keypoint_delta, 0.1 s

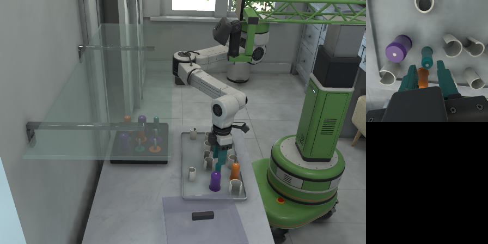R 162 831 1087, 0 100 -1, -31 1 95, 36. Base. Camera 929, 1 53 85, 100 -3 0

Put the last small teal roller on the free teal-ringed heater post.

R500513500 B500500500
